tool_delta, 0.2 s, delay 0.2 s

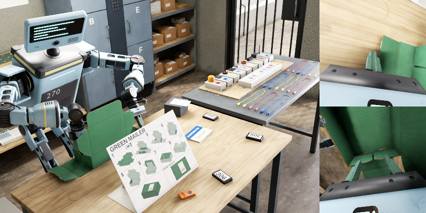R -436 938 1484, -1 100 0, 72 0 -69, 66. L -151 997 1785, 34 81 -48, -67 -14 -73, 0. Base. Camera 1021, -2 44 90, 100 5 0

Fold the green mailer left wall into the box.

R499500515501500500501 L496508505492499494514 B500500500
